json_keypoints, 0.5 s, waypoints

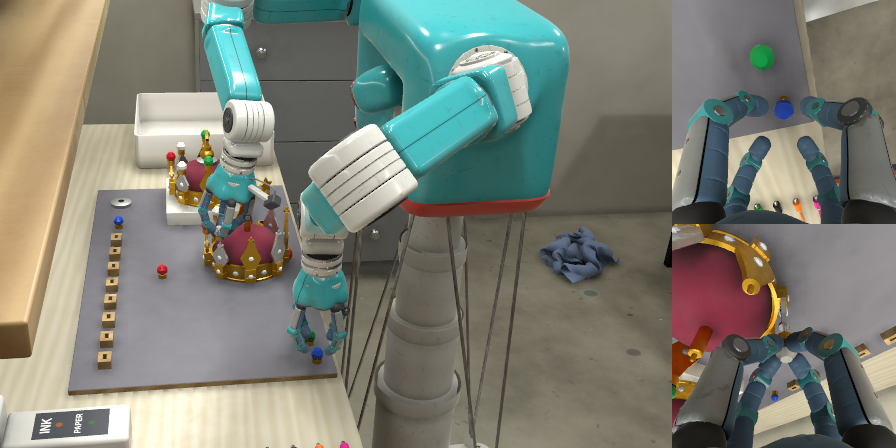R 387 -14 114, 20 -14 -97, 98 -1 20, 11, tips 0 -10 123, 12 0 122, 0 15 123, -12 0 122. L 261 257 53, 0 0 -100, -87 -50 0, 39, tips 0 26 123, 26 0 123, 0 -26 123, -26 0 123. Base. Camera 485 1355 819, -19 -87 -45, -98 19 5
{"right": {"points": [363.0, 2.8, 230.7, 371.5, -13.4, 111.1, 402.0, -13.8, 117.3], "thumb": [0.0, -9.8, 122.9], "index": [11.5, 0.0, 122.3], "middle": [0.0, 14.8, 123.2], "ring": [-12.2, 0.0, 121.9]}, "left": {"points": [260.9, 257.5, 173.4, 235.3, 242.7, 53.5, 286.2, 272.0, 53.4], "thumb": [0.0, 26.2, 123.4], "index": [26.1, 0.0, 123.3], "middle": [0.0, -26.0, 123.3], "ring": [-25.8, 0.0, 123.2]}, "base": [0.0, 0.0, 0.000]}

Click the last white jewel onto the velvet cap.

{"right": {"points": [363.9, 2.0, 212.0, 377.1, -13.4, 93.3, 396.7, -13.7, 97.2], "thumb": [0.0, 15.4, 104.4], "index": [-21.5, 1.0, 95.3], "middle": [0.0, -21.0, 94.5], "ring": [18.8, 1.0, 97.9]}, "left": {"points": [260.8, 257.6, 173.4, 235.2, 242.7, 53.5, 286.3, 272.0, 53.4], "thumb": [0.0, 26.6, 123.0], "index": [26.7, 0.0, 122.7], "middle": [0.0, -26.1, 123.3], "ring": [-25.7, 0.0, 123.3]}, "base": [-0.2, 0.0, 0.000]}
